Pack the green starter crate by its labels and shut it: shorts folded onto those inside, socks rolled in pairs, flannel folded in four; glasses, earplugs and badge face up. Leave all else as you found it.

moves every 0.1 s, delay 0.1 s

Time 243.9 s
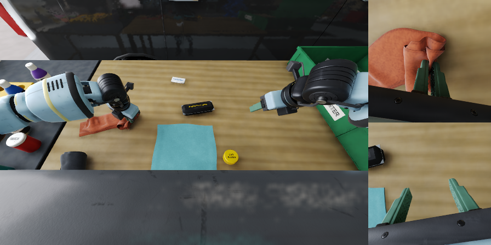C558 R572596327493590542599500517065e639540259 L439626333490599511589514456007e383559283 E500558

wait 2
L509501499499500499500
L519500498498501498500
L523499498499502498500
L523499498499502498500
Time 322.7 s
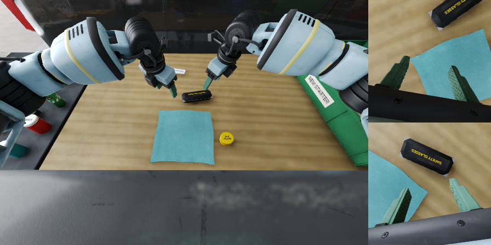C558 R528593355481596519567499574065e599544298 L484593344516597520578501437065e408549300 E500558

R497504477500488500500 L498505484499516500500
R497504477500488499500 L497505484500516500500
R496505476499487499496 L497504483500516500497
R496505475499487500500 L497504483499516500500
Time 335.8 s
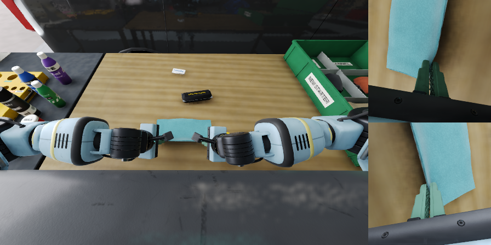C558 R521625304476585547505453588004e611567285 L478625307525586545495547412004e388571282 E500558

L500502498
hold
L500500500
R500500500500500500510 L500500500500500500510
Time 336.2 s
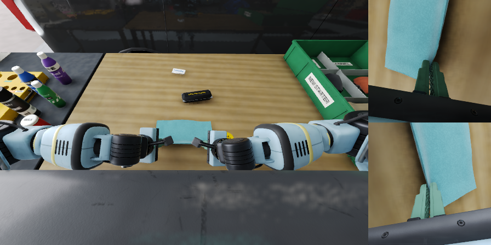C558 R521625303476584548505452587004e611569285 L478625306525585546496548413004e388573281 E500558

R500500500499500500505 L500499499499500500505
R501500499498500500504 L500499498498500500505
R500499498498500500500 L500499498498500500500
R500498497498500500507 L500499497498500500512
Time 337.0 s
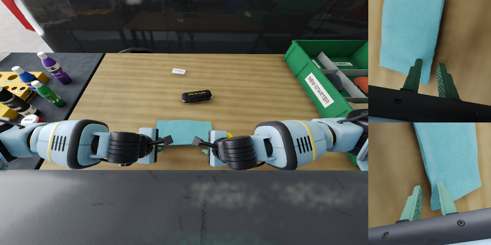C558 R522625300476588541505459591026e611568285 L478625302525589539495541409026e388571282 E500558

R500494490493500500500 L500494490492500500500
R500490491491500500504 L500490491491500500504
R500488492491500500500 L499488491491500500500
R500488493491501500503 L498487493491500500509
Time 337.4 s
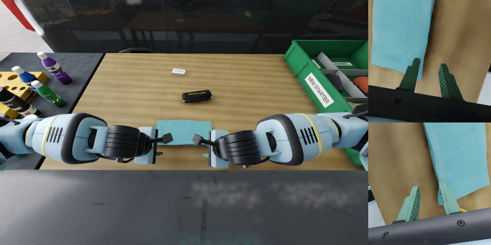C558 R521622296476592531505470595033e611565286 L478622298524593528495530405033e388569283 E500558

R501487500490504499500 L492485500490499500500
R503486508489508499504 L486483507490498499509
R503484511489510499500 L483481510489498498500
R503484511489510498504 L482481510489497498509
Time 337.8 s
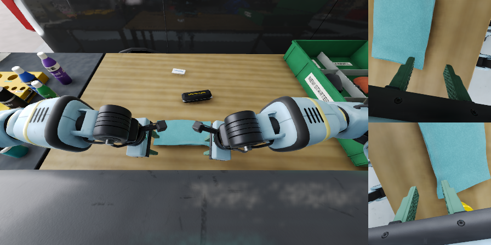C558 R522616297479596518513485598040e611560288 L474615299525596515498516401051e385563282 E500558

R503484511489510498500 L482481510489497498500
R502486511489511498500 L482482511490497498506
R497490509493513499500 L482485517494497498500
R492495507498516500500 L482489524498497498505
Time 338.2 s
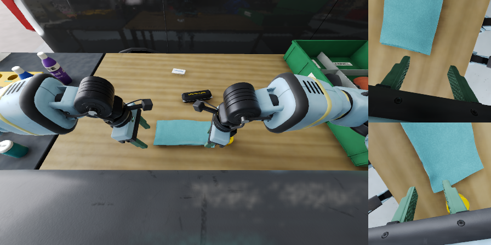C558 R523609301483598505529500596044e610556290 L466606304528596501503501400066e378556279 E500558

R490497506499517499500e487498509 L481491526500497497500
R490497507499518499503e486497509 L482491527501497496506e491492492
R489497507500518499500 L482491527501497497500
R490497507500517500500 L481491527500497497505
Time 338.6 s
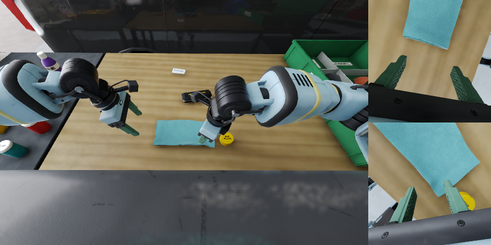C558 R519607304486599508553501585047e604555294 L458602315533594503507500400077e374553275 E500558

R490498507499517500500 L481491527500497497500
R490498506499518499500 L482491527501497497506
R490497506500517499500 L482491527501497497500
R490497506500517500503 L482491527500497496505
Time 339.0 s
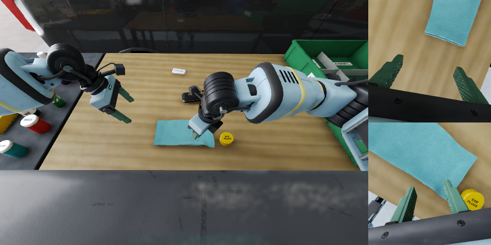C558 R514606307489599510574501568047e598555297 L449598327537593505512500401088e373551273 E500558

R490497506499517500500 L482491526500497497500
R490498506499517499503 L483491524500497497500
R491497506499517499500 L490494515
R490497506499518499500 L496499505
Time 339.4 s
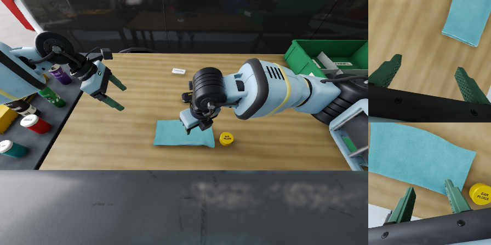C558 R510605310493599511589501546051e592556299 L442593338542591506516499401093e373551273 E500558

R490497506500518499500 L500500501
R490497506500517500500
R491497506499517500503
R490498506499517499500
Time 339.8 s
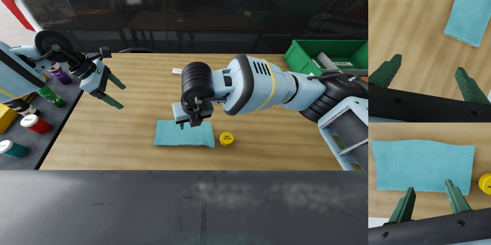C558 R506604312497599512598501521054e585556301 L441593338542591506516500401093e373551274 E500558

R490498506499517499500e485496504
R491497505500516500500
R494498503500510500500
hold
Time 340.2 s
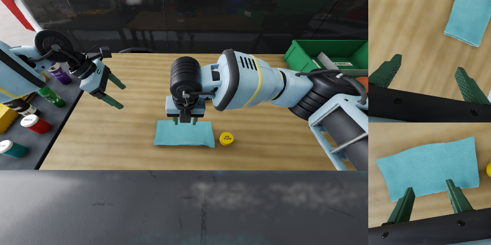C558 R502603315500599511600500496054e579555303 L441594338542591506516500401093e373551274 E500558

hold
hold
R500512502507500500500
R499525504514499499500
R499529504516498499500
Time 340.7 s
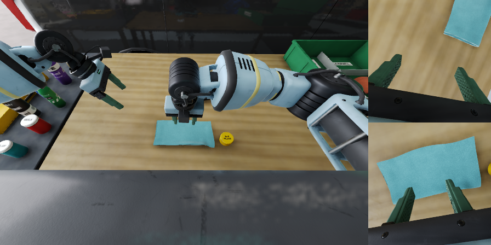C558 R502605315500599515600500495054e578556303 L441594338542591506516500401093e373551274 E500558

R498528504516499500500
R498528504516499500500
R499527503515499499500
R499521502509499500500
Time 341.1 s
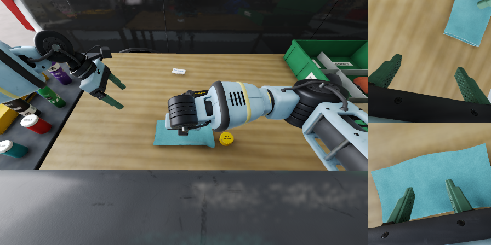C558 R501617317501593538600500497054e577562301 L441594338542591506516500401093e373551274 E500558

R500516500503500500500
R501513500
R500513500
R500508500500500500497
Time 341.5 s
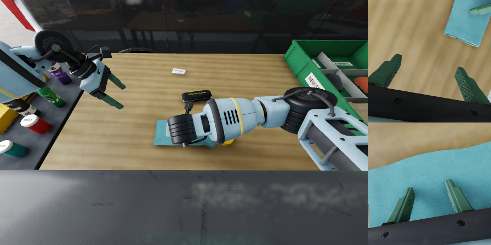C558 R501625318501589546600500497054e576566300 L441594338542591506516500401093e373551274 E500558

R500506500500500500490
R500506500499500500490
hold
R501505500499500500497
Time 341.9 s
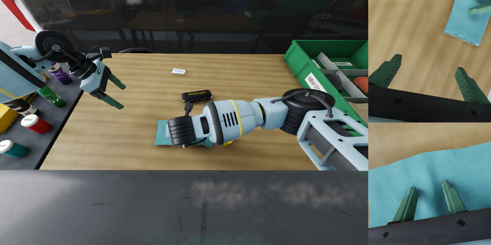C558 R500626318501589546600500497043e576567300 L441594338542591506516500401093e373551274 E500558

hold
hold
R501506500499500499490
hold
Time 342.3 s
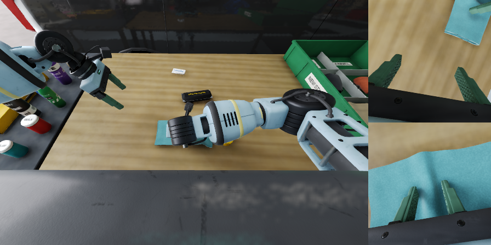C558 R500626318501589546600501498041e576567300 L441594338542591506516500401093e373551274 E500558

R501505500
hold
R501505500499500500490
hold
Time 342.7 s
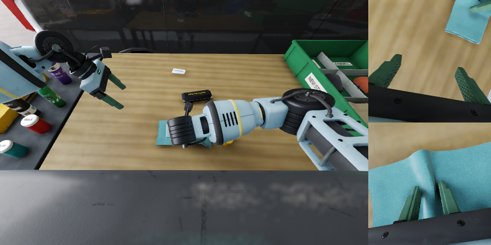C558 R500626318501589546600500498024e576567300 L441594338542591506516500401093e373551274 E500558

hold
hold
R501505500499500500490
R501505500499500500490
R501505500499500499496
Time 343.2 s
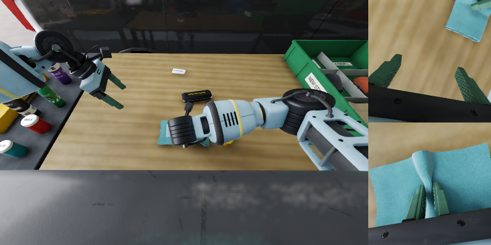C558 R500626318501589546600501498014e576567300 L441594338542591506516500401093e373551274 E500558

hold
R501505500499500500496
hold
R501505500499500500490
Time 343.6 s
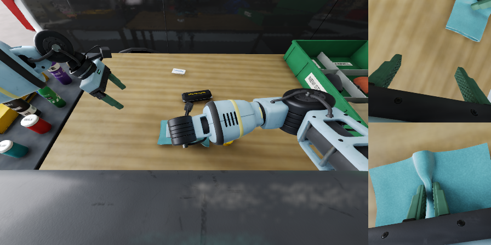C558 R500626318501589546600500498013e576567300 L441594338542591506516500401093e373551274 E500558

hold
R501505500499500499495
R501505500499500499495
R501505500499500500495
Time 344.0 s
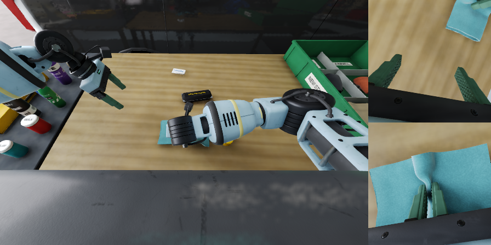C558 R500626318501589546600500498009e576567300 L441594338542591506516500401093e373551274 E500558

hold
hold
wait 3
R501496500
R501487500e501490503
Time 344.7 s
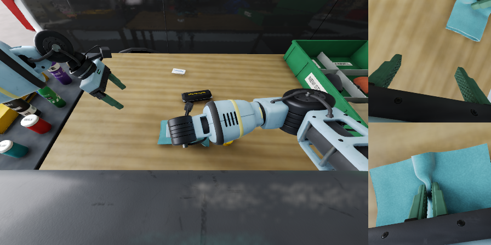C558 R500626318501589546600500498009e576567300 L441594338542591506516500401093e373551274 E500558

R501481500
R501478500
R500477501
R500478501
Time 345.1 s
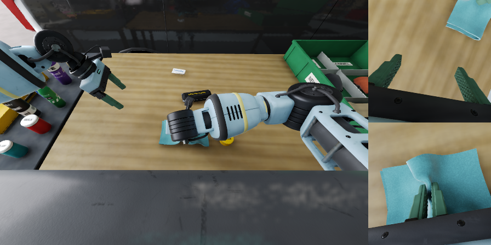C558 R501618318501589546600500498009e577562301 L441593338542591506516500401093e373551274 E500558

R500478502
R500477502
R500477501
R500478501
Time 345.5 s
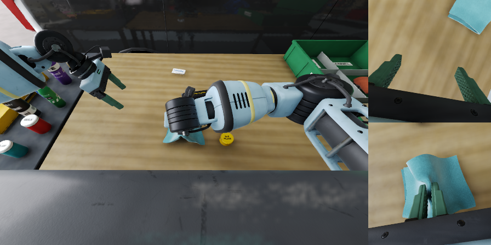C558 R501608318501589546600500498009e577557303 L441594338542591506516500401093e373551274 E500558

R500478502e499485503
R500477503
R500478506
R500478511
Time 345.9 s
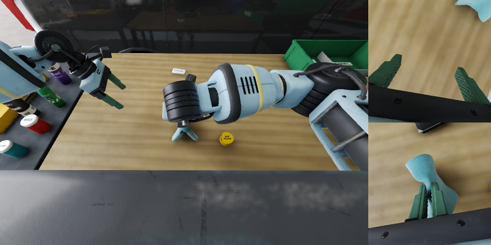C558 R501598319501589546600500498009e577551304 L441593338542591506516500401093e373551274 E500558

R500478514
R500478513
R500477513
R500479512
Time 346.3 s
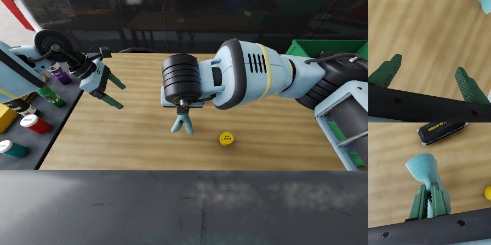C558 R501588324501589546600500498009e577546304 L441593338542591506516500401093e373551274 E500558

R500488507
R500496503
hold
R500500500
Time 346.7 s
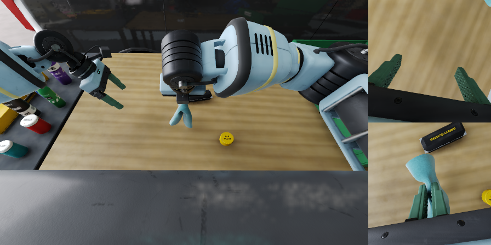C558 R501582328501589546600500498009e577543304 L441593338542591506516500401093e373551274 E500558

hold
hold
hold
hold
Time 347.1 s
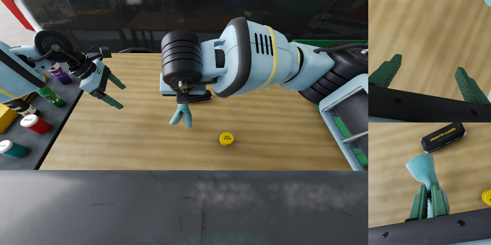C558 R501582328501589546600500498009e577543304 L441593338542591506516500401093e373551274 E500558

hold
hold
hold
hold
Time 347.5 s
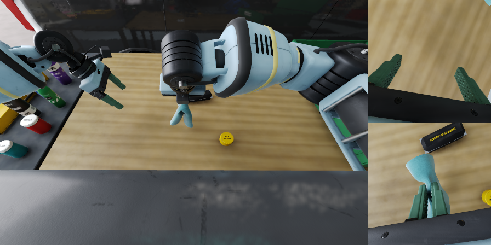C558 R501582328501589546600500498009e577543304 L441593338542591506516500401093e373551274 E500558

hold
hold
hold
hold
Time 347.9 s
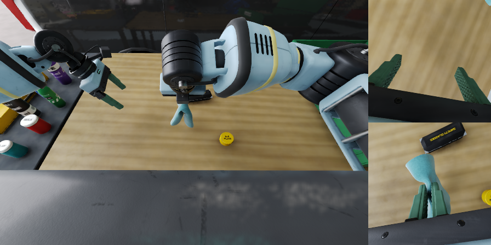C558 R501582328501589546600500498009e577543304 L441593338542591506516500401093e373551274 E500558

hold
hold
hold
hold
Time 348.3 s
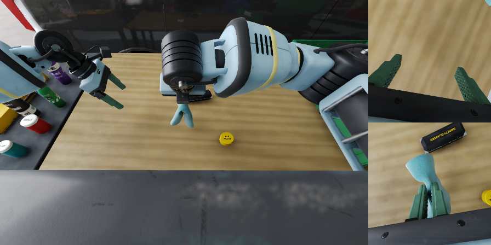C558 R501582328501589546600500498009e577543304 L441593338542591506516500401093e373551274 E500558

hold
hold
hold
hold
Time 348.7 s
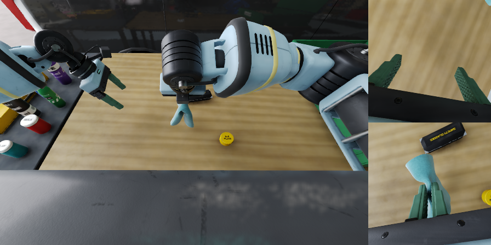C558 R501582328501589546600500498009e577543304 L441593338542591506516500401093e373551274 E500558

hold
hold
hold
hold
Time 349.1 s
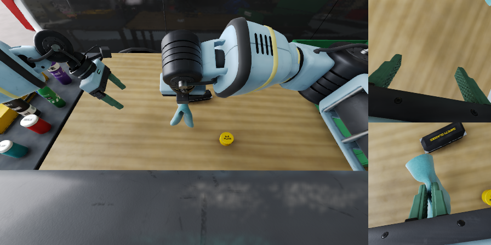C558 R501582328501589546600500498009e577543304 L441593338542591506516500401093e373551274 E500558

hold
R502500501
R513498509
R526496517500500499500
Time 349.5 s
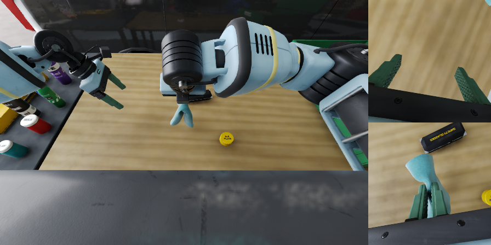C558 R501582328501589546600500498009e577543304 L441593338542591506516500401093e373551274 E500558

R532495521
R532495521500500498500
R531495521
R531495521500499499500 L501500500
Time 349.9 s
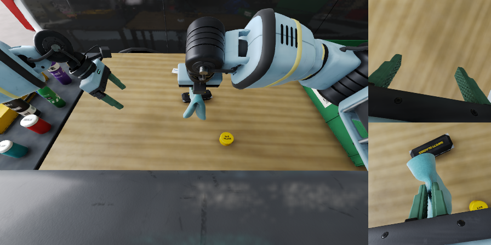C558 R513581336503589546600498498009e588542302 L441593338542591506516500401093e373551274 E500558

R531495521500499499500e523494491 L511502504501500499500
R532495521500500498500 L522504509
R532495521 L526506512500500499500
R531496521500500499500 L525506512500499498500
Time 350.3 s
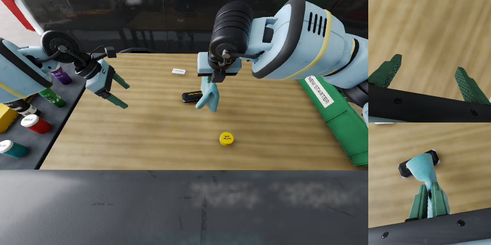C558 R527579346504589546600496498008e598540298 L446594340543590507516501401093e376552277 E500558

R531495520500500498500 L525505511
R531495520 L525505511500500498500
R531495520501499499500 L525505511500500498500e517502515
R532495521501499498500 L526505511e517501514
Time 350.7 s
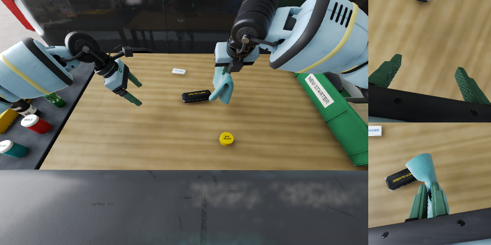C558 R541577355506589545600494498008e606539295 L457597346545589507516500401093e383554284 E500558

R532495521500500498500 L526504511501500498500
R531495521 L525505511
R530495521500500499500 L525505512501499498500
R531495520500500498500 L526505512
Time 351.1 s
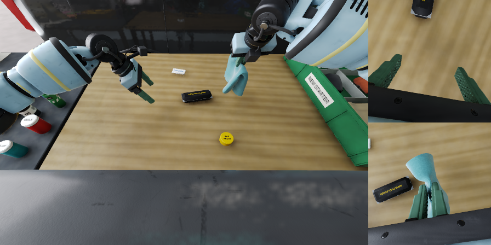C558 R555574364507589545600493499008e610538291 L469599350547588507516500401093e391555290 E500558

R531495520 L525505511500500498500
R531495521501500498500 L525505511
R531495521 L526505511501500498500
R531495520500499499500 L526505511
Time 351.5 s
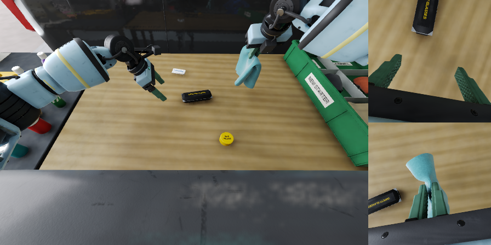C558 R569572373509589545600490499008e612538290 L480601356549587508517499401093e401557295 E500558

R532495520500499498500 L525505511501499499500
R532495521 L525505511501499498500
R531495521 L525505511
R530495520500500498500 L525505511500500498500
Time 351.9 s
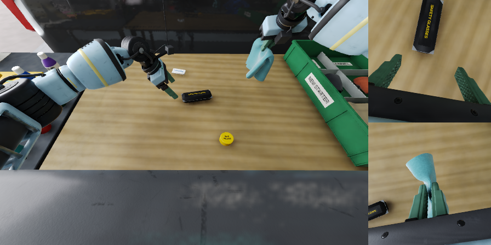C558 R583570382510589545599489500008e612537290 L491604361551585509517500402093e411559299 E500558

R530495520 L526504511500500498500
R529496519501500498500 L524505510
R517497511 L514503506501500499500
R506498503 L505501502
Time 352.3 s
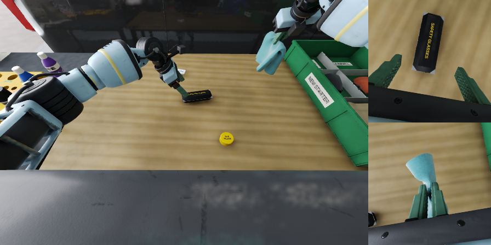C558 R596568391512588545599487500008e608535293 L502606365553584509517499402093e423560302 E500558

R500499500
R499500500 L499499500
hold
hold
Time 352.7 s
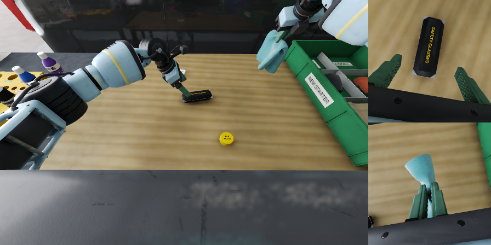C558 R597567392513588546599486499008e608535293 L503606366554584510517500401093e424560302 E500558

hold
R499500500
hold
hold
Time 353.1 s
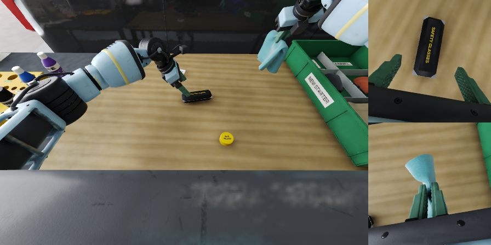C558 R597568392513588546599486499008e608535293 L503606366554584510517500401093e424560302 E500558

hold
hold
hold
hold
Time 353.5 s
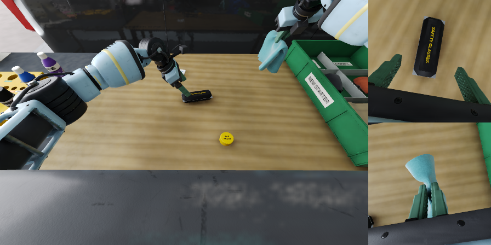C558 R597568392513588546599486499008e607535293 L503606366554584510517500401093e424560302 E500558

hold
hold
hold
hold
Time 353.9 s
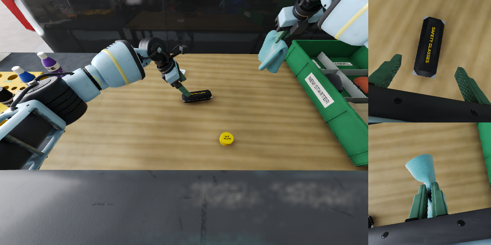C558 R597568392513588546599486499008e607535293 L503606366554584510517500401093e424560302 E500558

L506512501500500500497
L512524503
L514529503
L513527503500500500497
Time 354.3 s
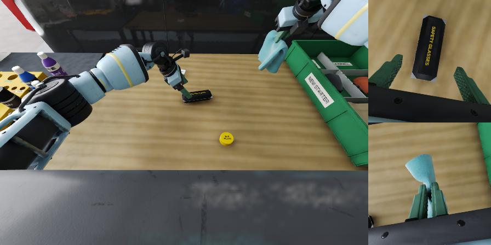C558 R597568392513588546599486499008e608535293 L506611367554584509517500401090e428562302 E500558

R500500500 L510524502
L507519502
L506517501
L506515501
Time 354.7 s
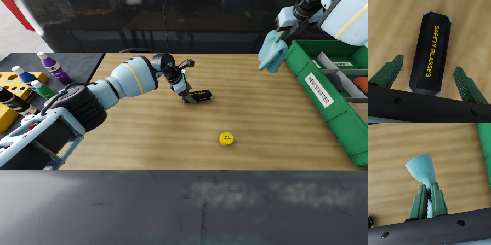C558 R597568392513588546599486499008e607535293 L510622368554584509517500401087e435567302 E500558

L504510501
hold
hold
L500499500500500500493
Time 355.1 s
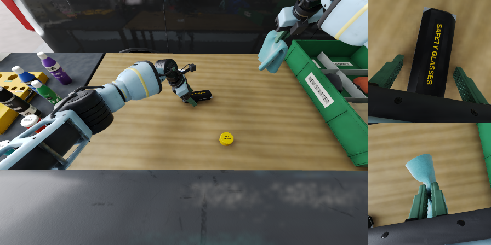C558 R597568392513588546599486499008e607535293 L512626368554584509517500401087e438568301 E500558

hold
L500500500500500500493
hold
L500500500500500500493
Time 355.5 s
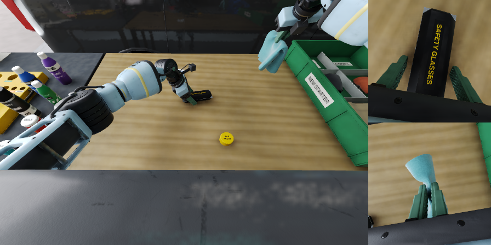C558 R597568392513588546599486499008e607535293 L512626368554584509517500401074e438568301 E500558

hold
L500500500500500500493
hold
L500500500500500500493
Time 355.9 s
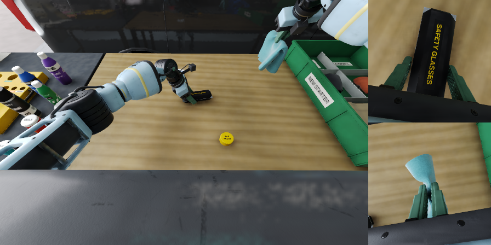C558 R597568392513588546599486499008e607535293 L512626368554584509517500401060e439568301 E500558

hold
L500500500500500500493
hold
hold
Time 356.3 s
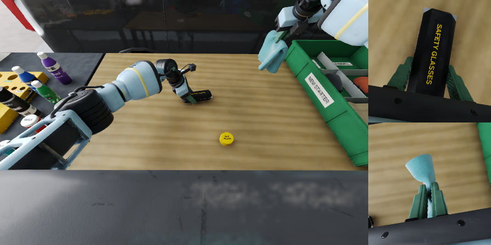C558 R597568392513588546599486499008e608535293 L512626368554584509517500401055e439568301 E500558

hold
L500493500
L500485500
L499478500
L500476500
